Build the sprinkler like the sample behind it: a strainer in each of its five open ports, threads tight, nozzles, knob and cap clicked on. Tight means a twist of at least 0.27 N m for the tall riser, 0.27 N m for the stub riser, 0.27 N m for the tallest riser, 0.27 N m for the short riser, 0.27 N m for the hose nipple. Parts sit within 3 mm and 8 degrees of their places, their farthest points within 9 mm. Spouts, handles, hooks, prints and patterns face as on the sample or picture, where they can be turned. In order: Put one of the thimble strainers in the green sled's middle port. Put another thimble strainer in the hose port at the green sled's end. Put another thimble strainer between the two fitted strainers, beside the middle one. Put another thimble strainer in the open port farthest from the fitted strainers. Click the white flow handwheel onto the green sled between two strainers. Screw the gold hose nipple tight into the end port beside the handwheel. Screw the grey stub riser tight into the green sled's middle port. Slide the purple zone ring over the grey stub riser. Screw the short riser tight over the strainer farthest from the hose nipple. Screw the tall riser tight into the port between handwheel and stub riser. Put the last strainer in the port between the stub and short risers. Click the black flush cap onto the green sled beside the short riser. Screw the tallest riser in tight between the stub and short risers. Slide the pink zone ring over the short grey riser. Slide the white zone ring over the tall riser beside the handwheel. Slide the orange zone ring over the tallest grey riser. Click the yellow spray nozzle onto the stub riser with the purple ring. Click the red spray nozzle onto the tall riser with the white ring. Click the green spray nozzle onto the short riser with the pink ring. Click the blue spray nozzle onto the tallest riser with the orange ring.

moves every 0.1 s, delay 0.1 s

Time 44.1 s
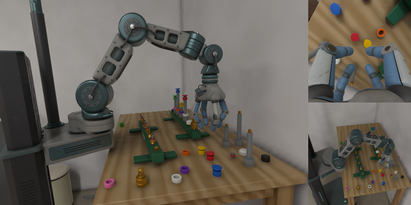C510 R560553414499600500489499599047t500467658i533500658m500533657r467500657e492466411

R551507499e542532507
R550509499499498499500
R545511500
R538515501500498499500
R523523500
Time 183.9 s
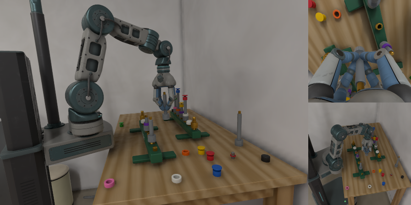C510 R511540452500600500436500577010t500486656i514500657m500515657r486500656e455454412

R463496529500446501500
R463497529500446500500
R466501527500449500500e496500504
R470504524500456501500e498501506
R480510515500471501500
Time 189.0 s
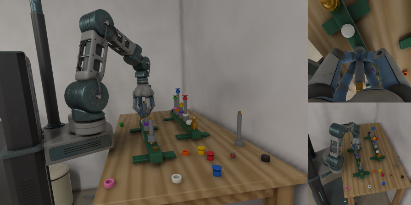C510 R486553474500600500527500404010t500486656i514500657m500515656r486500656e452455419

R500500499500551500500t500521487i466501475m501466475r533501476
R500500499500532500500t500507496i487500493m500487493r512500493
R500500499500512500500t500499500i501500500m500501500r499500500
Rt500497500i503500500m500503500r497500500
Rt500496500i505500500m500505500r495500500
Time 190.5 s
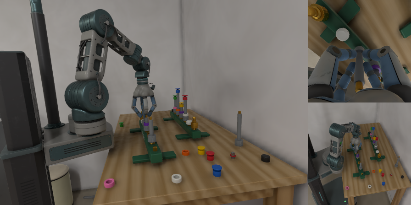C510 R486553474500600500532500405026t500477657i522500657m500523657r477500657e452455419

R501500500500445500500
R500500500500445500500
R499500500500445500500
R500500501500445500500
R501500501500445500500
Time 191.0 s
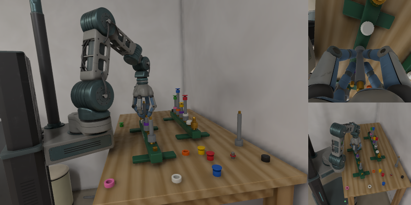C510 R486553474500600500598500479026t500477658i522500657m500523657r477500657e454454419

R500500500499444500500e500500501
R500500500499445500500
R500500500500445500500
R500500500500445500500
R500500500500445500500
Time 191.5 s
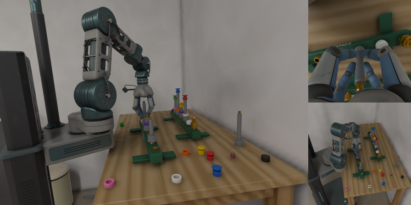C510 R486553474500600500559500581026t500477658i522500657m500523657r477500657e455453419

R500500500500445500500
R500500500500445500500
R500500500500445500500
R500500500500445500500
R500500500499445500500
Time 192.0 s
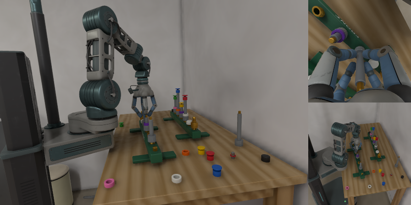C510 R486553474500600500471499596026t500477658i522500657m500523657r477500657e456453419

R500499500500445499500
R499500500500444500500
R500500500500445500500
R500500501500445500500
R500500500500445500500
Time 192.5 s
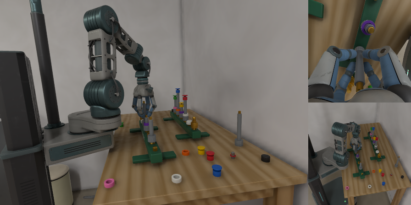C510 R486553474499600500401499512026t500477658i522500657m500523657r477500657e457452419

R500500500500445500500t500506500i495500500m500496501r504500501
R500500500500445500500
R500500500500448499500t500506500i495500500m500496500r504500500
R500500499500468499500t500506500i495500500m500494500r506500500
R500500500500493500500t500501500i495500500m500494500r506500500
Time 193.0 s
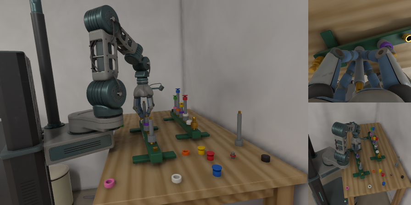C510 R487553474500600500428500430016t500483658i517500657m500518658r482500658e457452418

R500500500500521500500t500500499i495500500m500495500r503500500
R500500500500544500500t500508496i492500496m500491496r509500496
R500500500500554500500t500521489i475500484m500475484r526500484
R500501500500556500500t500530481i461500469m500461469r540500469e496502501
R500500500500556500500t500532478i458500464m500457463r544500463
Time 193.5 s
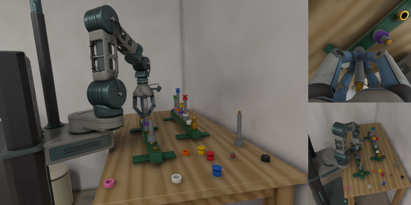C510 R486553474500600500401500486011t500485657i514500657m500515658r484500658e457452419

R500499500501556500500
R500499501500555500500i460500465m500458464
R500499500500556500500t500530479
R501499500500556500500
R501499500500555500500
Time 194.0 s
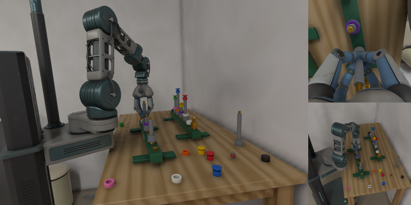C510 R486553474500600500439500579010t500486657i513500657m500515657r484500657e456452419

R501499500500555500500
R501499500500556500500
R501499500500556500500e497502501
R501499500500556500500
R501499499500556500500
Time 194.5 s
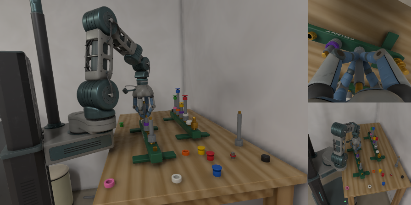C510 R486554474500600500537500593010t500486657i513500657m500515657r484500657e456453419

R502499499500556500500
R501499499500556500500
R501499499500556500500
R501499498500556500500e495503500
R501499498500556500500
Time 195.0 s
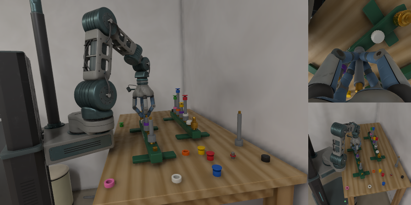C510 R486554474500600500599500514010t500486657i513500657m500515657r484500657e455453419

R501499498500556500500
R501499498500555500500
R500499498500556500500
R500499498500556500500
R500499498500556500500
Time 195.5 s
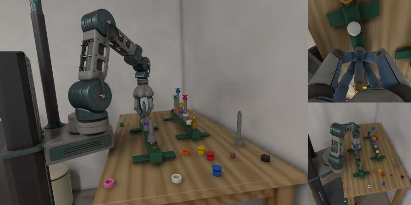C510 R487554474500600500561500421010t500486657i513500657m500515657r484500657e454454420

R499499498500556500500e494503500
R499499499500555500500
R499499499500551500500t500523486i468500476m499466474r535500474
R499499499500532500500t500508496i488500493m500487493r513500493
R499499499500512500500t500499500i501500500m500501500r499500500
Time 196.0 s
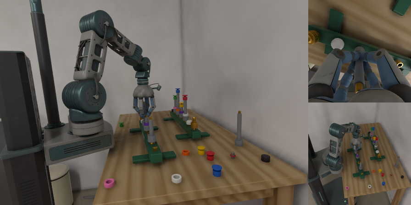C510 R487554474500600500469500405010t500486657i513500657m500515657r484500658e452455420

Rt500497500i503500500m500503500r497500500
Rt500496500i504500500m500505500r495500500
Rt500494499i507500499m500507499r494500499
Rt500494500i506500500m500505500r496500500
Rt500497500
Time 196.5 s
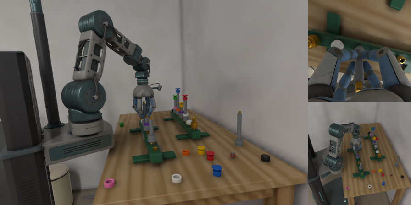C510 R486554474500600500465500406023t500479657i520500657m500521657r478500658e452455420

hold
hold
R500500500500477500500r501500500
R500500500500453500500
R500500500500445500500
R500499500500445500500e501500500
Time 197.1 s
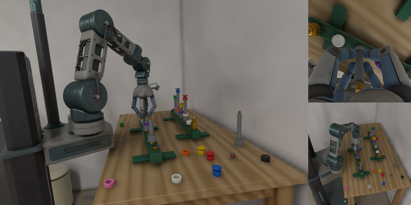C510 R486554474500600500509500400026t500477657i523500657m500523658r477500658e453455419

R500499500500445500500
R500500500500444500500
R501501501500444500500
R500500500500445500500
R500499500500445500500
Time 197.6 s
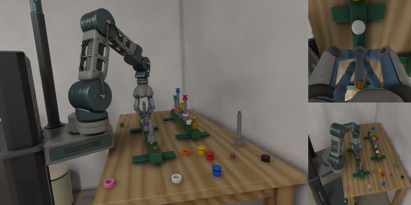C510 R486554474500600500586500448026t500477657i523500657m500523658r478500658e454454419

R500500500500444500500
R500500500500444500500
R500500500500445500500
R500500500500445500500
R500500500500445500500
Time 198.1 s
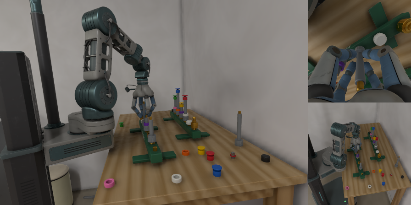C510 R486553474500600500588500548026t500477657i523500657m500523658r478500658e455453419

R500500500499445500500e499501501
R500500500500444500500
R499500500500444500500
R500500501500445500500
R500500500500445500500
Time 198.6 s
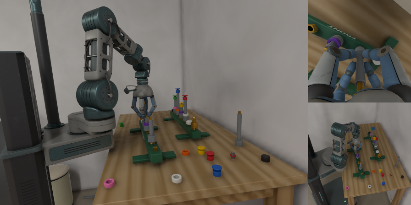C510 R486553474500600500502500600026t500477657i523500657m500523658r478500658e456453419

R500500500500444499500
R500500500500444499500
R500500501500445500500
R500500500500445500500
R500500499500445500500
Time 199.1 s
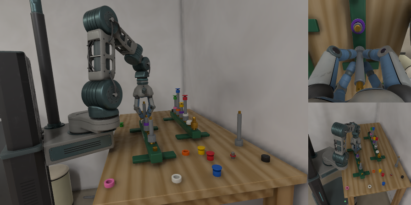C510 R486554474500600500410500543026t500477657i523500657m500523658r478500658e457452419

R500499500500444500500
R500500500500444500500t500505500i496500500m500495500r506500500
R500500500500445500500
R500500500500449499500t500505500i496500500m500494500r506500500
R500500500500468499500t500505500i496500500m500494500r506500500
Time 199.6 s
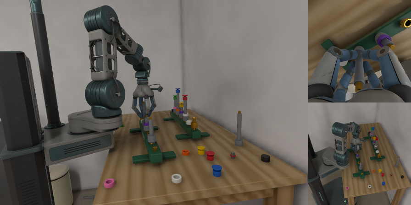C510 R486553474500600500417500444018t500482657i520500657m500519658r482500658e457452418

R500500500500492500500t500505500i496500500m500495500r501500499
R500500500500521500500t500499500i496500500m500499500
R500500499500544500500t500501499i499500500m500497499r503500499
R500500500500554500500t500513493i484500491m500480489r521500489
R500500500500556500500t500525485i468500478m500465476r537500476
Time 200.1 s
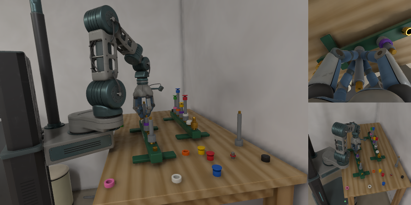C510 R486553474500600500410500456015t500482658i516500658m500516658r483500658e457452418

R501500500500556500500t500532477i459500465m500456462r546500462e497502502
R501500500500556500500t500531478i460500466m500457463
R501499499500556500500t500530479i460500467r544500463
R501499500500556500500
R501499499500556500500
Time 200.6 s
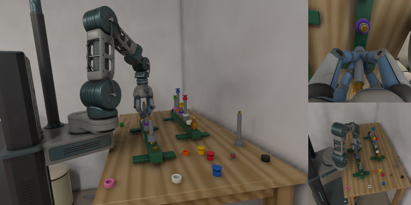C510 R486554474500600500417500556010t500485657i514500656m500514657r485500658e456453419

R501499499500556500500
R501499499499556500500
R501499499500555500500
R501499499500555500500e496502500
R501499499500556500500
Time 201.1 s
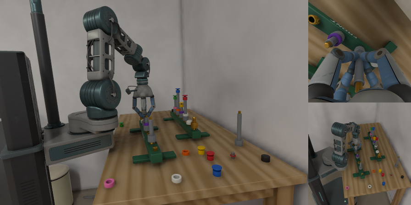C510 R486554474500600500507500600010t500485657i514500656m500514657r485500657e456453419

R500499499500556500500
R500499499500556501500
R500499499500556501500
R500499499500555500500
R500499499500555500500
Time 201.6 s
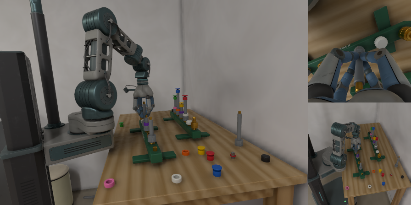C510 R486554474500600500590500543010t500485657i514500656m500514657r485500657e455453419

R500499499500556500500e495502499
R500499499500556500500
R500499499501556500500
R500499499501555500500
R500499499500555500500
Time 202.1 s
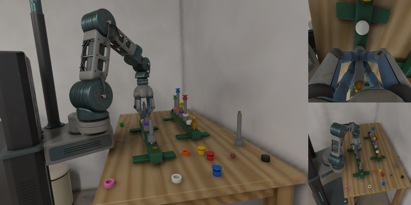C510 R487554474500600500583500444010t500485657i514500656m500514657r485500658e454454420

R500499499500556500500e495503500
R500499499500556500500
R500499500500556499500
R500499500500551500500t500523486i468499477m499466475r536499474
R500499500501532500500t500508496i488500494m500487493r513500493
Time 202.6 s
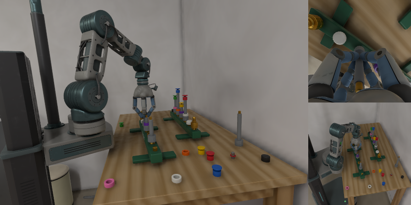C510 R486554474500600499493499400010t500485657i514500656m500514657r485500658e452455420

R500499500500512499500t500499500i501500500m500501500r499500500
Rt500497500i503500500m500503500r497500500
Rt500495500i505500500m500505500r496500500
Rt500494500i507500500m500507499r494500499
Rt500496500i505500500
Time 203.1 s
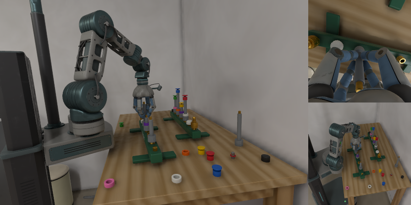C510 R486554474500600500464500407017t500481657i517500657m500518658r481500658e452455420

Ri503500501m500503500r497500500
hold
hold
R500500500500477501500
R500500500500453501500
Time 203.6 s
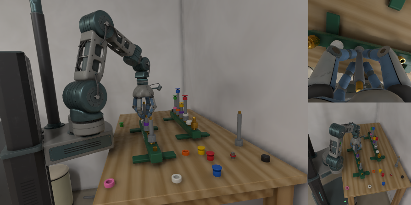C510 R486554474500600500469500405026t500477657i523500658m500523657r477500658e452455420

R500500500500445500500
R500500500500445500500e500499499
R500499500500445500500
R500500500500444500500
R501500500500444500500
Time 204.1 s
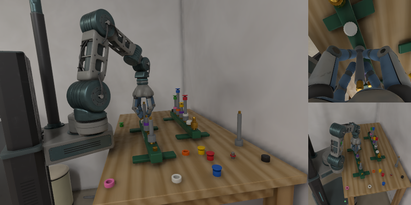C510 R486554474500600500565500424026t500477657i523500658m500523658r477500658e453455420

R500500500500445500500
R500500500500445500500
R500500500500444500500
R500500500500444500500
R500500500499445500500
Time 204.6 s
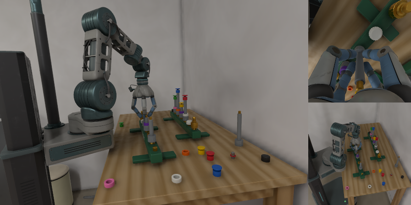C510 R486554474500600501596500529026t500477657i523500658m500523658r477500658e455453419

R500500500499445500500e500501502
R500500500500445500500
R499500499500445500500
R500500500500444500500
R501500501500444500500
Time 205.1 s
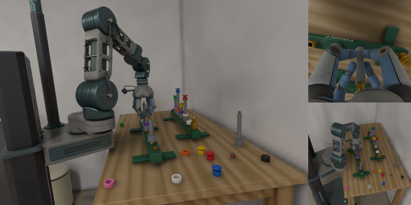C510 R486554474500600500533500594026t500477657i523500658m500523658r477500658e455453419

R500500500500445500500
R500500500499445500500
R500500500499445500500
R500500501500444500500
R500500500500444500500
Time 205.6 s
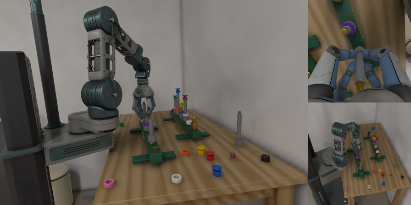C510 R486554474500600500435500576026t500477657i523500658m500523658r477500658e457453419

R500500500500445500500
R500500500500445500500
R500500500500445500500
R500500500500444500500t500504501i495500500m500495500r506500500
R500500500500444500500
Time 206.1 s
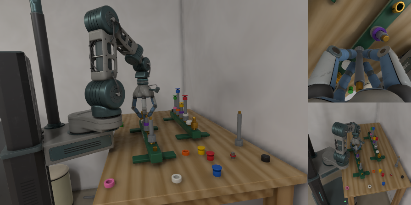C510 R486554474500600500404499471025t500478657i522500658m500522658r478500658e458452419

R500499500500448500500t500505500i494500500m500495500r506500500
R500499500500468500500t500506500i494500500m500495500r506500500
R500500500500493500500t500506500i494500500m500495500r504500500
R500500500500522500500t500501500i499500500m500497500r501500499
R500501499500544500500t500510494i485500491m500485492r517500491
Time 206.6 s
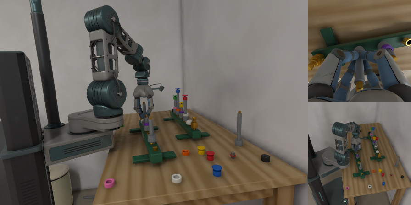C510 R486554474500600500425500434014t500484659i516500659m500517658r483500659e458452419

R500501500500554500500t500519487i471500480m500471480r531500479
R500500500500556499500t500526482i462500471m500462471r540500470
R500500500500556499500e496502500
R500499500500556500500t500524484i464500472m500464472r538500471
R500499500500556500500
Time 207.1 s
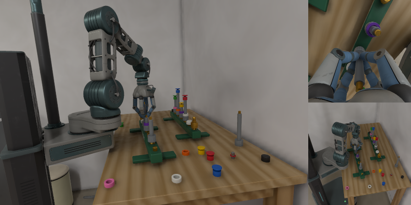C510 R486554474500600500404500528010t500486656i514500657m500515657r485500657e457452419

R501499500500555500500
R500499500500555500500
R501499500500556500500
R501499500500556500500
R501499499500556499500
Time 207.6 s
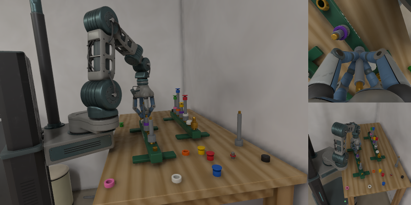C510 R486554474500600500476500597010t500486656i514500657m500514657r485500657e457453419

R501499499500556500500e496502500
R501499499500556500500
R501499499500556500500
R501499499500555500500
R501499499500555500500
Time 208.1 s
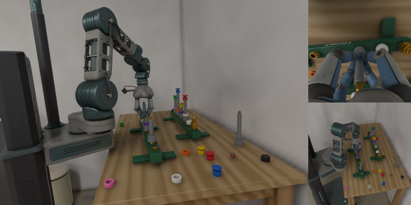C510 R486554474500600500579500562010t500486656i514500657m500514657r485500657e455453419

R501499499500556500500
R501499499500556500500e496502500
R500499499500556500500
R500499499500556500500
R500499499500556500500
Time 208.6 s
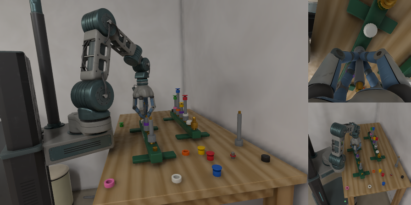C510 R486554474500600500596500473010t500485656i514500657m500514657r485500657e454454420

R500499499500557500500
R500499499501557500500
R500499499500557500500e494503499
R499499500500557500500
R499499499500557500500
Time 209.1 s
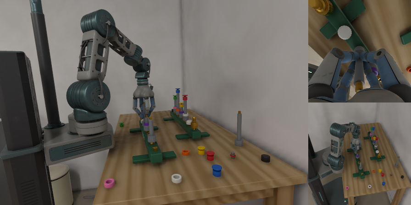C510 R487554474500600500525500403010t500485656i514500657m500514656r485500657e453455420

R500499500500553500500
R500499500500534500500
R500500501501514500500m500467475
hold
hold
